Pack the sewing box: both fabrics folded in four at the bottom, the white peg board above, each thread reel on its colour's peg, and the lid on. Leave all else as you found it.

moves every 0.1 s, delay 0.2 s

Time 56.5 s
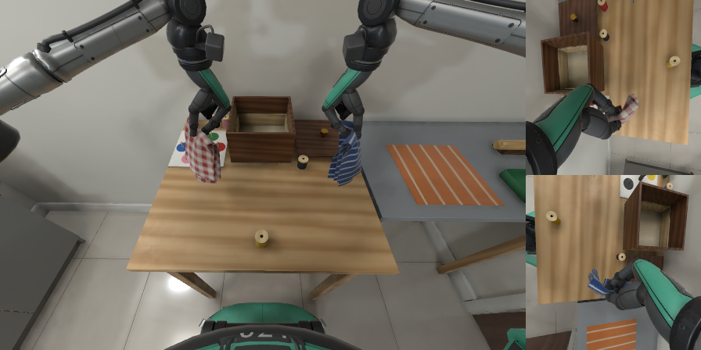C552 R550573337550579465435561545000t515537625i524549625m507550626r490543556l478542551e601524286 L465573337451580465434440454000t514467624i523454624m507453625r490457556l478458551e410537292 E500545

B519500500
B513500500
B507500500
hold
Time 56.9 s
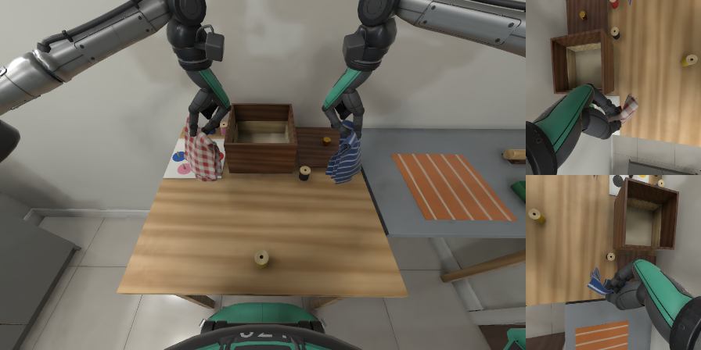C552 R550573337550579465435561545000t515537625i524549625m507550626r490543556l478542551e601524285 L465573337451580465434440454000t514467624i523454624m507453625r490457556l478458551e410537292 E500545

hold
hold
hold
hold
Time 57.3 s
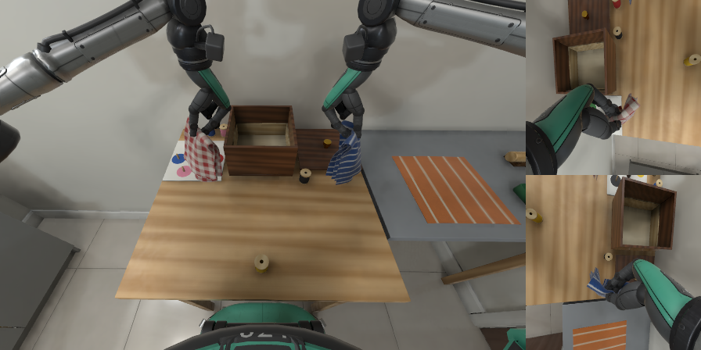C552 R550573338550579465435561545000t515537625i524549625m507550626r490543556l478542551e601524286 L465573337451580465434440454000t514467624i523454624m507453625r490457556l478458551e410537292 E500545

hold
hold
hold
hold
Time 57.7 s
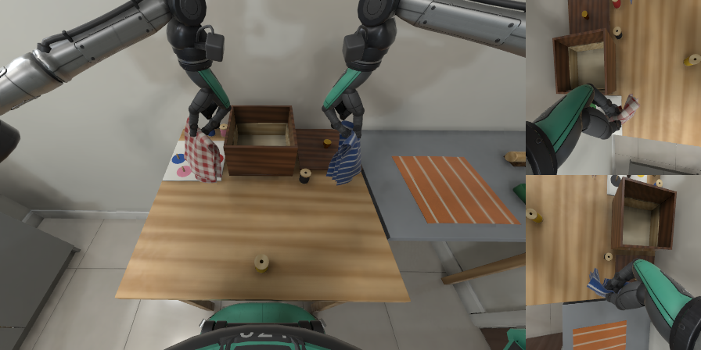C552 R550573338550579465435561545000t515537625i524549625m507550626r490543556l478542551e601524286 L465573337451580465434440454000t514467624i523454624m507453625r490457556l478458551e410537292 E500545

hold
hold
hold
hold
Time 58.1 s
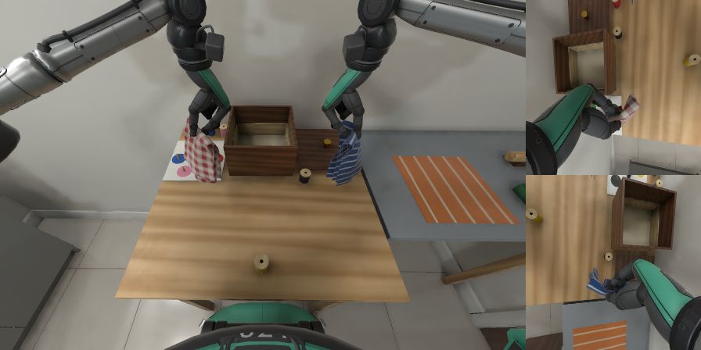C552 R550573338550579465435561545000t515537625i524549625m507550626r490543556l478542551e601524286 L465573337451580465434440454000t514467624i523454624m507453625r490457556l478458551e410537292 E500545

hold
hold
hold
hold
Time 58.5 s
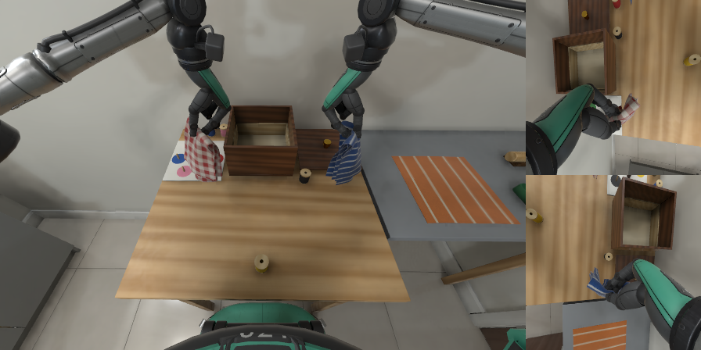C552 R550573338550579465435561545000t515537625i524549625m507550626r490543556l478542551e601524286 L465573337451580465434440454000t514467624i523454624m507453625r490457556l478458551e410537292 E500545

hold
hold
hold
hold
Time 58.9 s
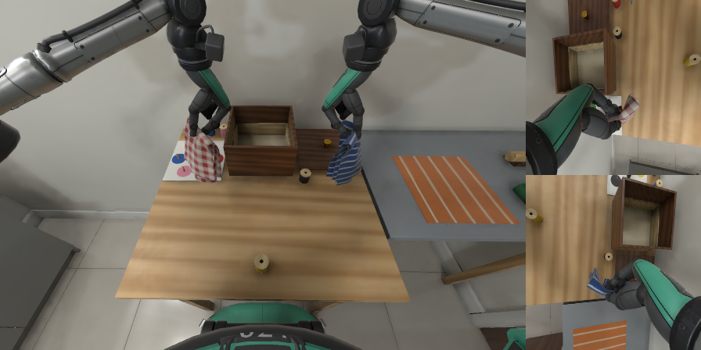C552 R550573338550579465435561545000t515537625i524549625m507550626r490543556l478542551e601524286 L465573337451580465434440454000t514467624i523454624m507453625r490457556l478458551e410537292 E500545

L506500500500495500500
L512499500500490500500
L517499500500485500500
L519499500500483500500
L520500500500482500500
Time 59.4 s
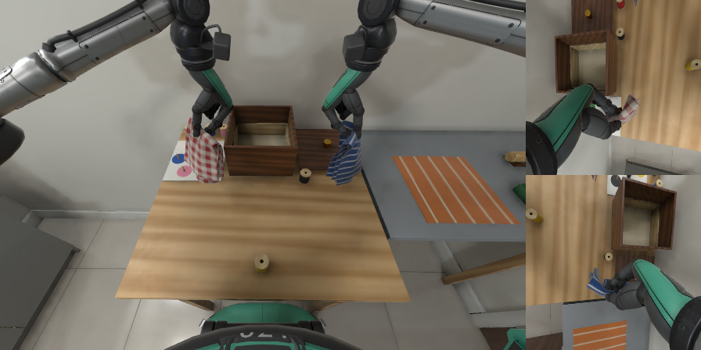C552 R550573338550579465435561545000t515537625i524549625m507550626r490543556l478542551e601524286 L468573337453580462438440450000t514467624i523454624m507453625r490457556l478458551e412537293 E500545

L521500499501481500500
L521500499501481500500
L521499499500482500500
L520499500500481500500
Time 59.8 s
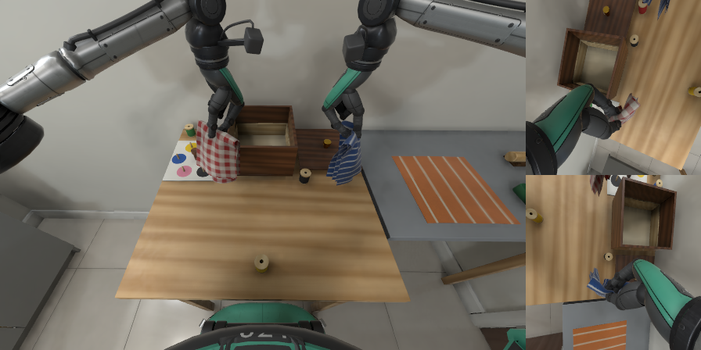C552 R550573338550579465435561545000t515537625i524549625m507550626r490543556l478542551e601524286 L476573337465580451452440436000t514467624i523454624m507453625r490457556l478458551e416537295 E500545

L520500500500481500500
L520500499500481500500
L521500499500482500500e512498504
L521499499501482500500e511496504
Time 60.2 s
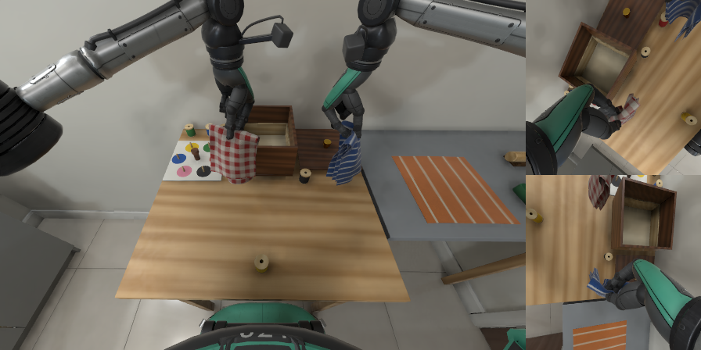C552 R550573338550579465435561545000t515537625i524549625m507550626r490543556l478542551e601524286 L485573337479580444471440426000t514467624i523454624m507453625r490457556l478458551e421538297 E500545

L519499499501482500500
L516500498500485500500
L512499499500489500500
L507500499500494500500
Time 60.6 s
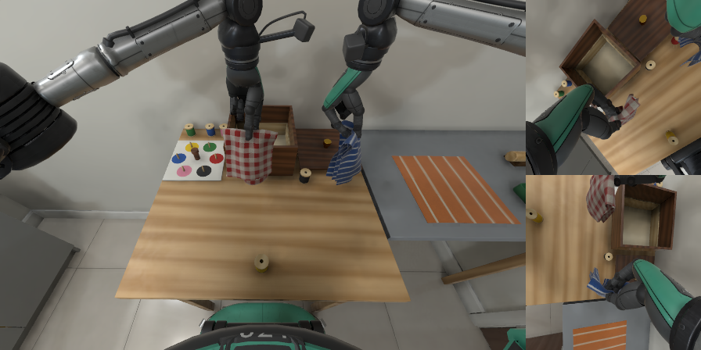C552 R550572337550579465435561545000t515537625i524549625m507550626r490543556l478542551e601524286 L494572336494580440492440420000t514467624i523454624m507453625r490457556l478458551e426537299 E500545

L502500500
hold
hold
hold
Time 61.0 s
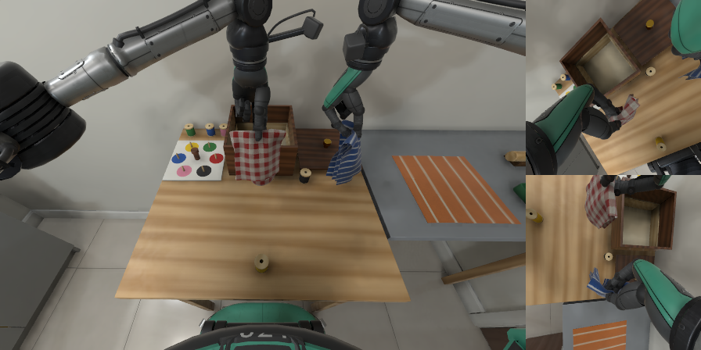C552 R550572337550579465435561545000t515537625i524549625m507550626r490543556l478542551e601524286 L498572336500580440500440420000t514467624i523454624m507453625r490457556l478458551e428537299 E500545

hold
hold
hold
hold
